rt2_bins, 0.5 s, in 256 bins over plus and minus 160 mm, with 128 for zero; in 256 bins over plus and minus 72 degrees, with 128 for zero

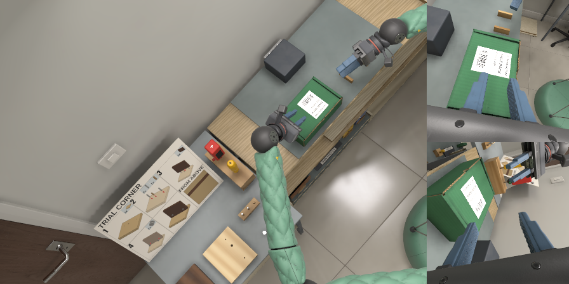R 766 -116 185, 40 88 -27, 11 25 96, 60. L 813 99 180, -11 -75 -65, -99 15 -1, 29. Base. Camera 488 528 1751, 32 -12 -94, -81 -55 -21

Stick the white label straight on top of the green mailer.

0 128 128 128 128 128 128 116 128 130 129 128 128 127 115 128 128 128
